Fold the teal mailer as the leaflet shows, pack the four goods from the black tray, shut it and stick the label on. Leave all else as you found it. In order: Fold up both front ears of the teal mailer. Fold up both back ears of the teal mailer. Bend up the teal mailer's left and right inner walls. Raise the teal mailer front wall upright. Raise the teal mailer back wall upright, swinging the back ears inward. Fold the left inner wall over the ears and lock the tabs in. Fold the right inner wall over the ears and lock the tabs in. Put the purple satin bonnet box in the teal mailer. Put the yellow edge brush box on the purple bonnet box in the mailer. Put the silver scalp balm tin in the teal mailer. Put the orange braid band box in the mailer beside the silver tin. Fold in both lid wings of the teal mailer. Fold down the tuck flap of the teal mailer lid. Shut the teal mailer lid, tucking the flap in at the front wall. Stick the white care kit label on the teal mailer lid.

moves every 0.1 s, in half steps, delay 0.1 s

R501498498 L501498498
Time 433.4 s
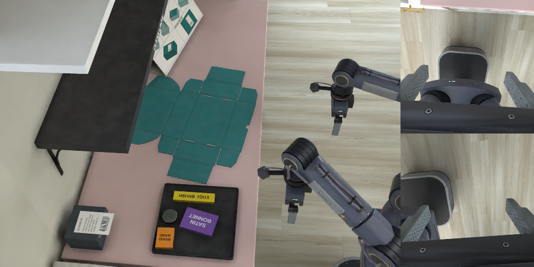C551 R595829515500600500515500599110e663771477 L545802420500600500515500599110e597776372

R501494498 L502496496
R501486498e500488500 L502488496e500488500
R502474496e500474500 L504474497e501474498
R502462496e500462500 L503462499e500460500
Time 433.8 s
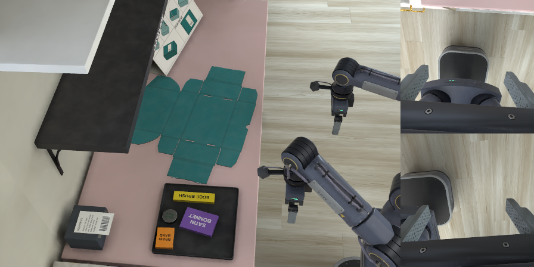C551 R594827516500600500515500599110e663770477 L544800420500600500515500599110e597775372

R504454497e500456500 L501454498e499458502
R503444499e500454500 L501444498e503456508
R501446498e500454500 L501446498e502456505
R501448498e499454502 L503446499e503454504
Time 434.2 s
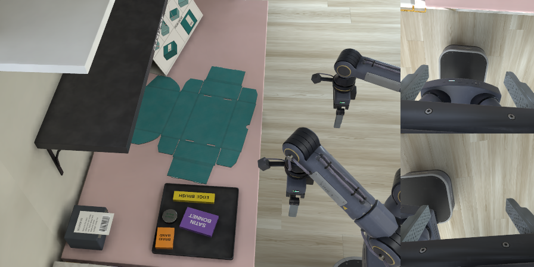C551 R595817516500600500515500599110e663762477 L545790420500600500515500599110e597767373

R501450498e500454500 L502450496e502454501
R501450498e498454499 L502452496e501454498
R501452498e498454499 L502454496e498454499
R501452498e500454500 L501452498e500454500
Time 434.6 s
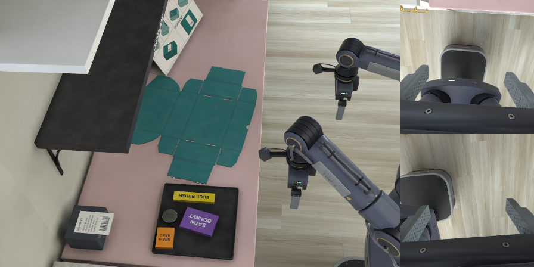C551 R595807516500600500515500599110e663752477 L545780420500600500515500599110e597757373

R502452496e500454500 L501452498e500454500
R502450496e500454500 L501450498e500454500
R502450496e500452500 L502450496e499454497
R503452499e500454500 L502452496e501454498
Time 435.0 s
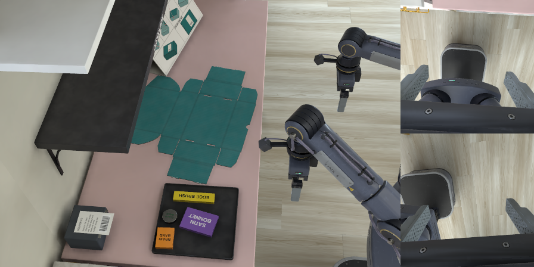C551 R594797515500600500515500599110e663742477 L545770420500600500515500599110e597747373

R501452498e498454499 L502452496e500454500
R501450498e498452499 L503450499e498454499
R502456496e500452500 L503456499e494454495
R502468496e500458500 L502468496e498456490
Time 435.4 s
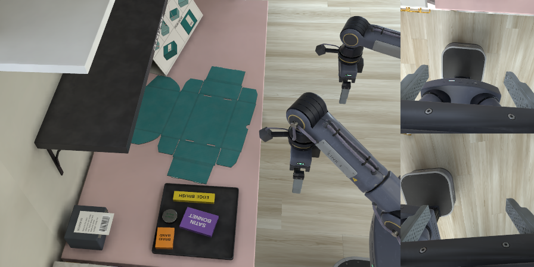C551 R594787516500600500515500599110e663732477 L545760420500600500515500599110e597737373

R502480496e500472500 L500480496e501472494
hold
hold
hold
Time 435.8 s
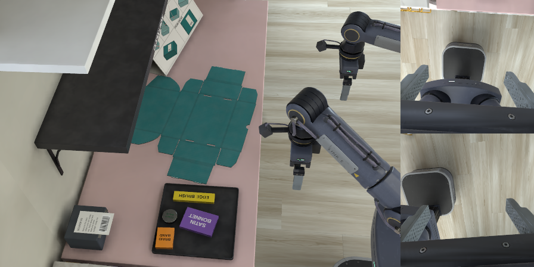C551 R595784515500600500515500599110e663726477 L544757420500600500515500599110e597731372

B501497500
B503490500
R502498501 B506481501
B509473501
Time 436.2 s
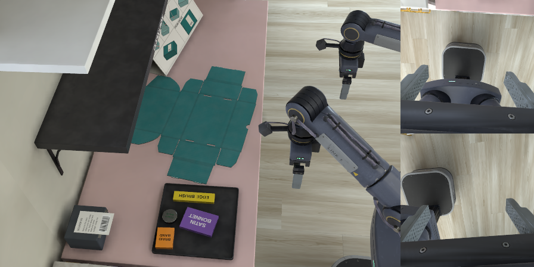C551 R594784517500600500515500599110e663726479 L544757422500600500515500599110e597731374

B512464502
B514457502
B516451502
B518446502
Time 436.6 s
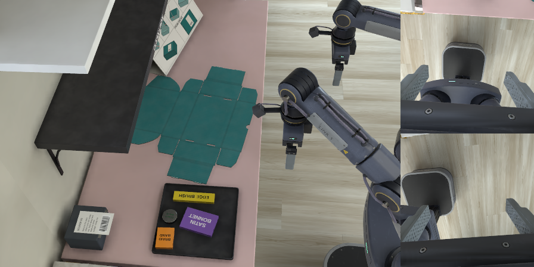C551 R591784534500600500515500599110e660726494 L541757438500600500515500599110e594731388

B519440502
B521435503
B522432503
B523431503
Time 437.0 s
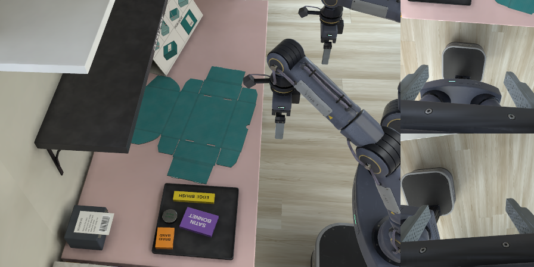C551 R586784560500600500514500599110e655726519 L537757464500600500514500599110e590731413

B523428502
B522431502
B522433503
B521435503
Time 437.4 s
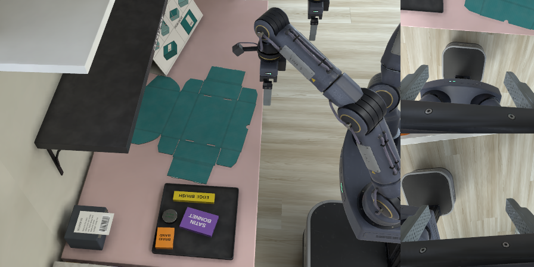C551 R579784590500600500513500599110e649726549 L531757493500600500513500599110e585731443

B520437503
B519442502
B518447502
B515454502
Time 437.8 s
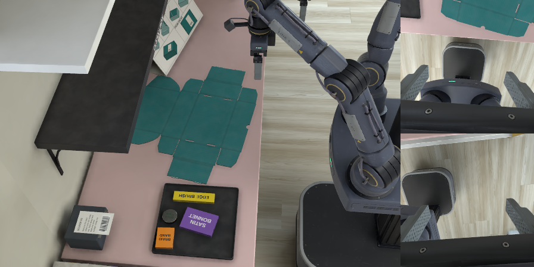C551 R574784615500600500513500599110e644726576 L526757518500600500513500599110e581731469

B512462501
B510470501
B507478501
B504487501
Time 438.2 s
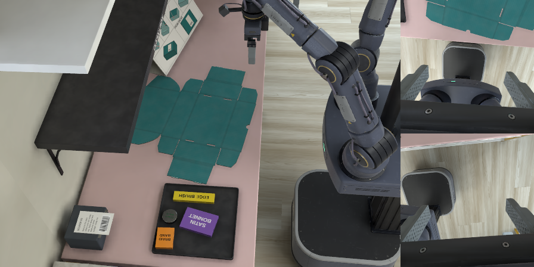C551 R570784631500600500512500599110e640726593 L523757534500600500512500599110e578731486

B502494500
hold
hold
hold
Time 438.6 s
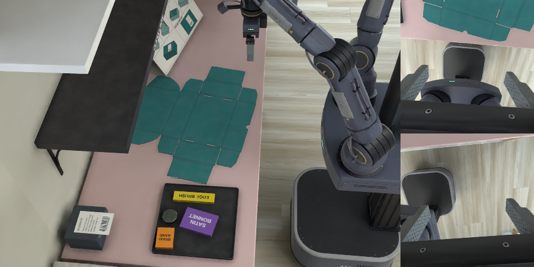C551 R570784633500600500512500599110e640726597 L523757536500600500512500599110e577731489

hold
R487512482500502500500 L493520487500502500500
R469526464499504502500 L485544472503504499500
R452540445497504501500 L474568455503506499500
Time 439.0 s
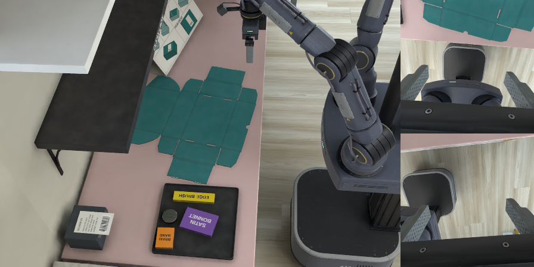C551 R568786631500600500513500599110e639726597 L522760535500600500513500599110e577731489

R444548435497506501460 L469584448503506499460
R438556429497506501460 L465594446502506501460
R436556428499506502460 L466596444502504501460
R438554429499504502500 L466594444502504501500
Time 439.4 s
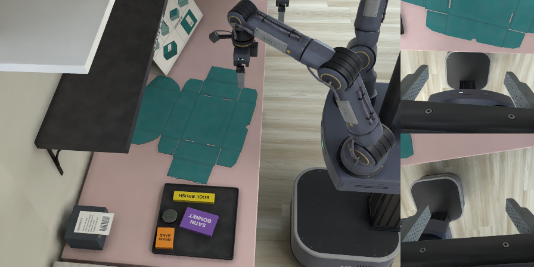C551 R556796618500600498517502598110e632726600 L515777524501600502517498598110e578729479

R438554429497504501460 L465594446503506499460
R438554429497506501460 L465592446504506500460
R436556428497506501467 L465594446504504500470
R438554429496506503500 L465594446502504501500
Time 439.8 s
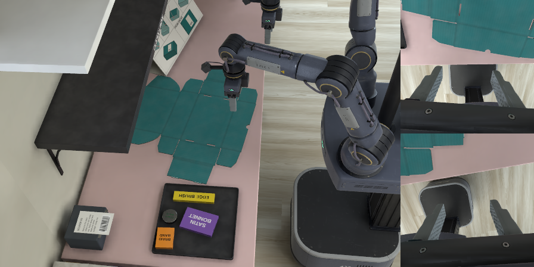C551 R542808603500600497521503598058e620727604 L507798513501600504521496598065e575730473

R437558431 L465596446502506501500
R439564434498504504500 L466598448502506501500
R443572436499506502500 L470600450503506499500
R454580446497506501500 L473602457
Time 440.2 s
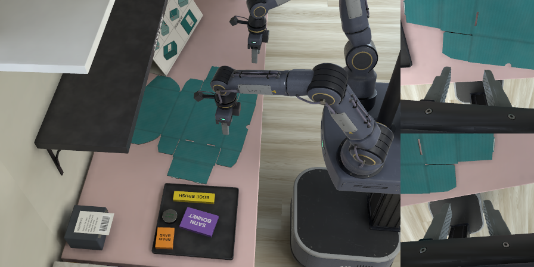C551 R530821589499600495524505597046e603730604 L500818502501600505524495597046e569733470

R460588456497506501500 L477604463502506501500
R471580469496506503500 L484590474502506501500
R481566476 L490570481502506501500
R491538486499502502500 L496538491
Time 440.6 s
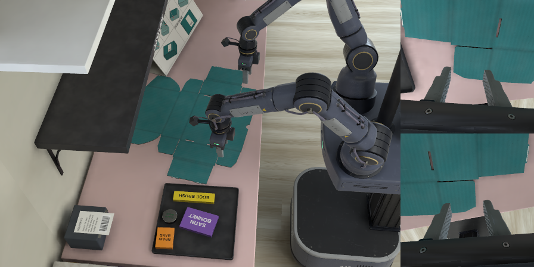C551 R522839580498600493528507596046e587736603 L496838495502600506528493596046e560740468

L500512496
hold
hold
hold
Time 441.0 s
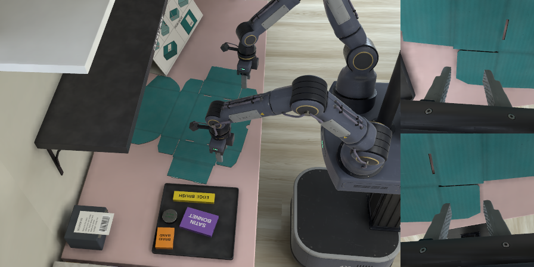C551 R521842579498600493529507596046e583738602 L495842494502600507529493595046e557742468

hold
L502496501
R503496499
hold
L503498499
hold
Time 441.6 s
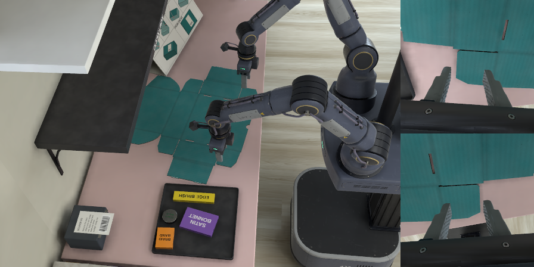C551 R521841579498600493529507596046e584738602 L495841494502600507529493595046e557742468

hold
R507540499500502500500 L503538499
R512574499 L504574500
R509572500 L504574500501502498500
R506540501 L504542500
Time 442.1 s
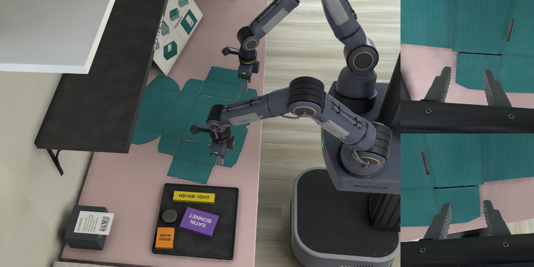C551 R522849579498600493530507595046e580740602 L496849494502600507529493595046e554744469

R505516498 L504516500
R505506498500502500500
hold
hold
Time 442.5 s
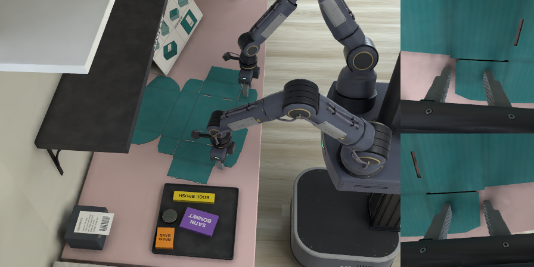C551 R522854579497600494530507595046e578742602 L496854494502600507530493595046e552746469

R503504490 L507504508
R499500481 L510500516
R499496479 L510496516
R501490489497500501500 L510490512
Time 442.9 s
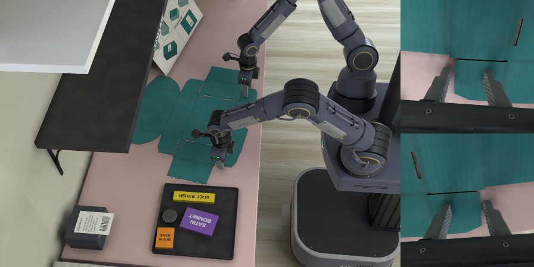C551 R522854578498600494530506595047e577742601 L496854495502600506530494595046e552746470

R510488498496496503500 L526486511503496499500
R520488506496492503500 L547488513503492499500
R528490510497488501500 L566490516503488499500
R532490512497486501500 L574492518503488499500
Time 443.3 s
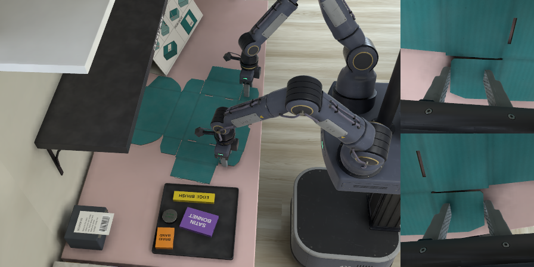C551 R524853579498600494528506596048e579740602 L500852497502600506527494596047e555743470

R534492513496484500500 L578492518503486499500
R532492512495484502500 L580492519504486500500
R528492510497488501500 L571492519504488500500
R524490506497490501500 L559490517505490498500
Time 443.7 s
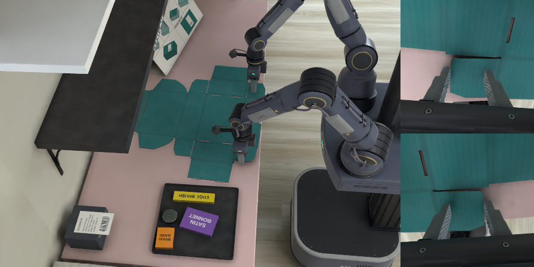C551 R530851583499600493518507598048e585738605 L515851499501600507518493598048e564737470

R513478496492492503500 L535480519508494497500
R505466487485496503500 L517466520515498497500
R499456477478500504500 L508456524522500496500
R495450466471500503500 L507450533530500495500
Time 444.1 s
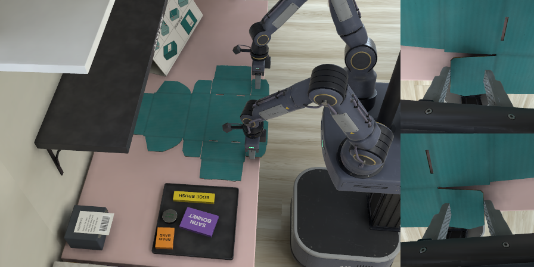C551 R533848584498599489513511599048e590737607 L523848501501599511513489599048e570733468

R495450453466498505500 L508450545534500495500
R494454443463498506500 L512454556537500494500
R491466430461500505500 L512464567537500494500
R491478423461500505500 L513478574537500494500
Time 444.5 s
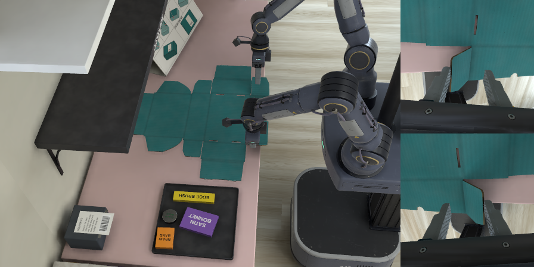C551 R532837578496595469512531594047e596735611 L523837508503595531512469594047e574732459

R490498420464500504500 L514498577535500493500
R492518426470500505500 L514518573531500493500
R492536437478500504500e462534525 L511536560522500496500
R495534445485500503500 L509534552516500499500
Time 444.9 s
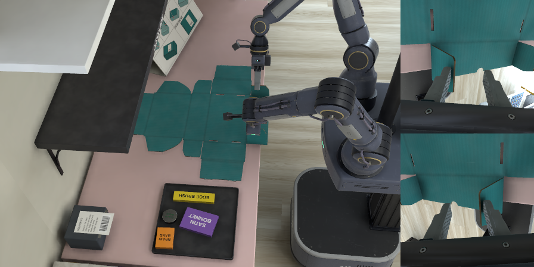C551 R531835563494586449512551585046e594738614 L525835523507586551510449585046e570735457

R497536462492500503500 L508536536
R500540473 L506540523
R500536487 L504536513
R501528494 L503528506
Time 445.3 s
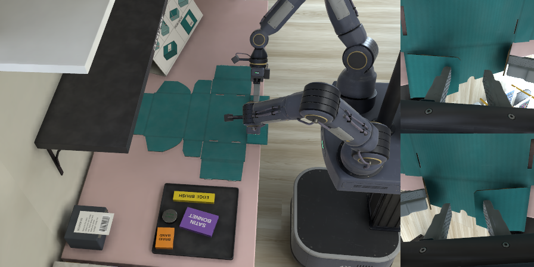C551 R529843554493582443511557581046e586744616 L526843531507582557510443581046e562739459

R501514498 L504514502
L503506499
R503500499
hold
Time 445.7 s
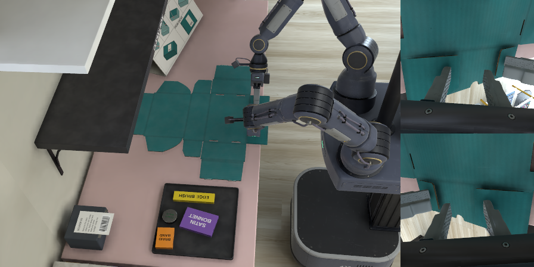C551 R529847554492582443511558581046e584746617 L527847532507582557510443581046e559741460

hold
R501474503507500499500 L500474496493500501500
R502446505513500498500 L500446491487500502500
R501418512517500498500 L498418487485500503500
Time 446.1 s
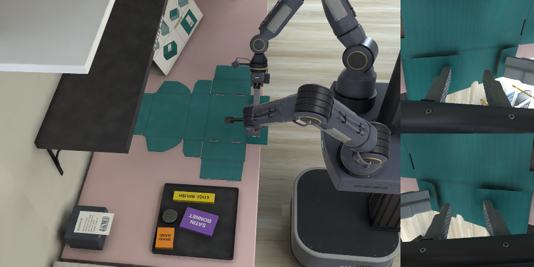C551 R529846554493583444511556582046e585745616 L526846532507583555510444582046e560740460

R494410520517500498500 L487410482483500502500
R472422537517500498500 L460420472483500502500
R448442552517500498500 L435442464483500502500
R431470563515500497500 L418470457484500501500
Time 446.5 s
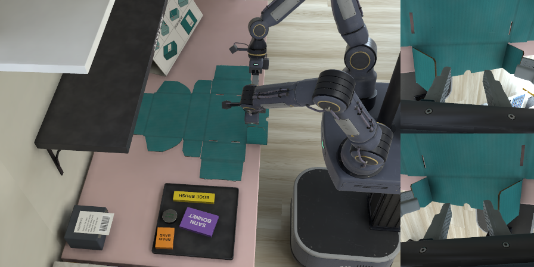C551 R527829558494589455512546588046e593736609 L523829528505589545511454588046e572732463

R425490565515498497500 L410490455484500501500
R425500567517500498500 L408500456483500502500
R424502568516500499500 L406502455483500502500
R424502568516500499500 L408502456485500503500
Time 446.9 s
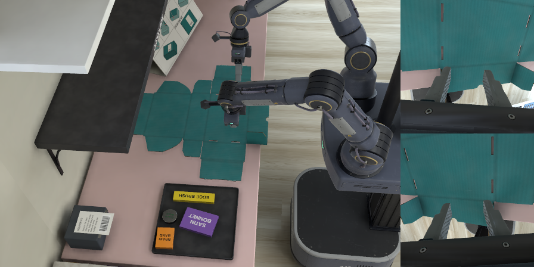C551 R511825572496594465512535593046e585740608 L505825519505594534511465593046e565736467

R424504568517500498500 L409504455485500503500
R423508566519500499500 L408508456484500505500
R423518561518500500500 L409520462482500504500
R432540548516500499500 L422542473483500502500
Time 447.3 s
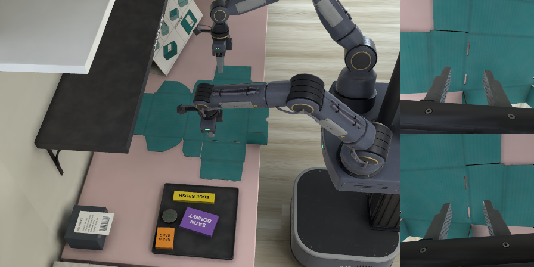C551 R495826586498597477512523596046e572748606 L485826509503597523512476596046e554745471

R444562534516500499500 L437562483485500503500
R461572518517500498500 L456572493485500503500
R475566505516500499500 L475564500485500503500
R489538499511500501500 L492538503489500503500
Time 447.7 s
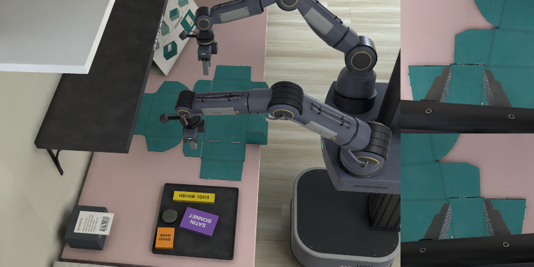C551 R482838594499599488513512599046e560760602 L471838505502599512512488599046e543758478

hold
R503498499
hold
hold
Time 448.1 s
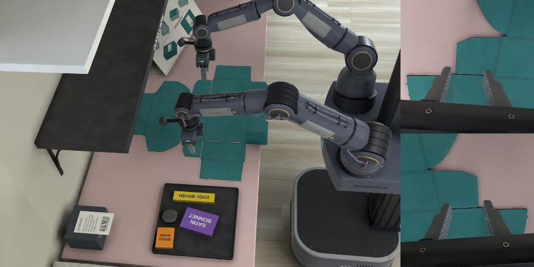C551 R481843594499600493513507599046e557762600 L470843505501600507512493599046e541760481

hold
R502528496 L500530500
R502556496 L500558500
R503562499 L498562499
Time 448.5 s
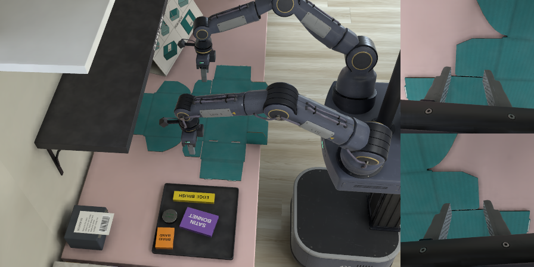C551 R481847593499600493512507599046e557763600 L469847506501600507513493599046e541761481

R501540498500502500500 L499540502500502500500
R501518489 L504518509
R500504482 L505504516
R500496482 L505496516
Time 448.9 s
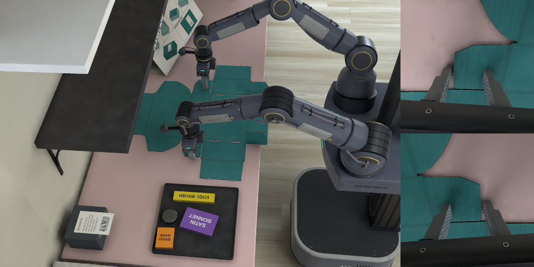C551 R481854593499600493513507599047e555767600 L469854506501600506513494599046e539765482

R501490489e501504503 L503490511
R501480489496500500500 L503480511504500500500
R502474488493500501500 L505474512507500499500
R499466484489500503500 L504468513512500499500
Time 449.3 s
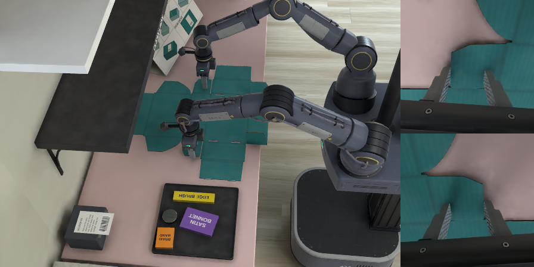C551 R481852592499600493514507599048e555767600 L469852507501600506513494599048e539765483

R499462479485500503500 L506462519517500498500
R499456472478498504500 L507456526524502497500
R496450464470498505500 L507450533530502495500
R495448450466500505500 L510450546534500495500
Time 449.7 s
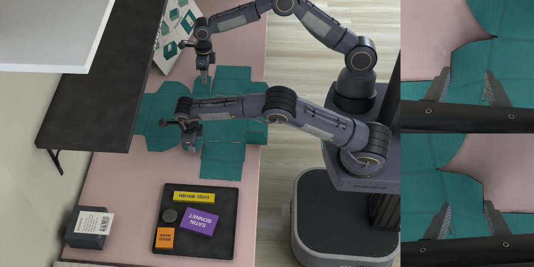C551 R480844590497598483513517598048e557764602 L469844510502598517513482598048e540763479

R493456440463500506500 L511454557537500494500
R491466430461498505500 L514466568537502494500
R490480425461498505500 L513480574537502494500
R491500423466498505500 L515500575533500493500
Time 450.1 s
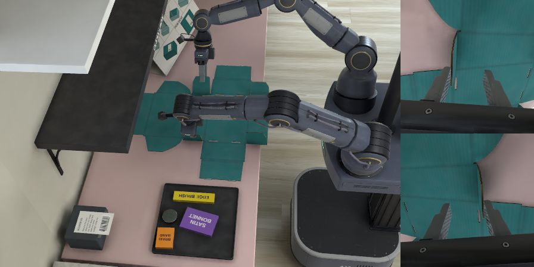C551 R479834579494592460512540591046e559764606 L471834520505592540512460591046e541761474

R491518427473500504500 L513518570528500494500
R492536437480500503500 L511536560521500495500
R495532445485500503500 L511532553516500499500
R499536463 L511538535
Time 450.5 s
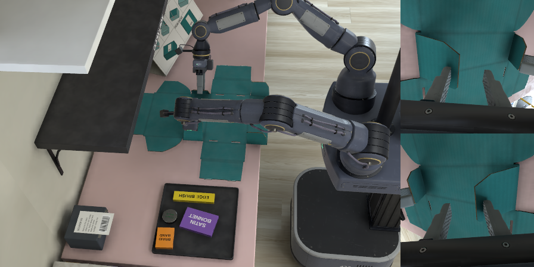C551 R477838565493583445511555583046e557768607 L472838534508583555511445583046e538765474

R500540475 L508540524
R501536485 L504536513
R502528492 L503526506
R501514498 L502514501
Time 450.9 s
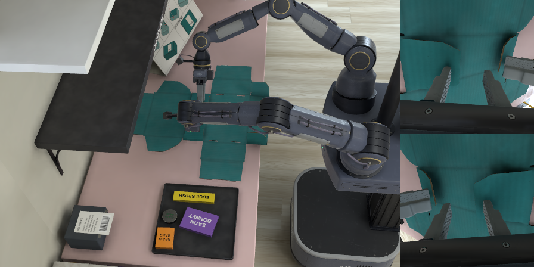C551 R476846560493582443511557581046e555772606 L473846539508582557511443581046e536769476

L503506499
hold
hold
R504474500507498499500 L502474496493502501500
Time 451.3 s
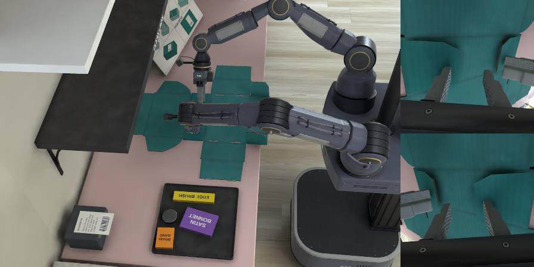C551 R476847560493582443511557581046e554773606 L473847539507582557511443581046e536770476

R507446504516496499500 L504444493485504503500
R511412508521496499500 L508412489481504506500
R518398518521496499540 L512400477479504505540
R533408540519496499540 L519410451480504503540
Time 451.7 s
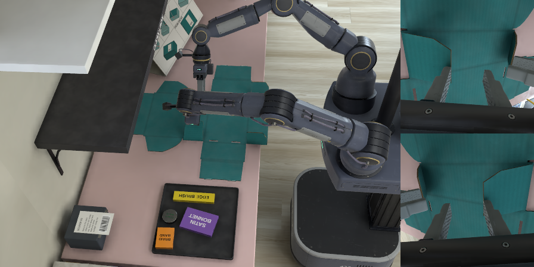C551 R478835562494588452509548587046e556766603 L474835537507588548514452586046e539764478

R550434564519494499540 L529434423480506503540
R564466585522496498540 L537464400479506505540
R569488588521496499539 L541488395479504505540
R571500593519496499500 L540502388480504503530e542452463
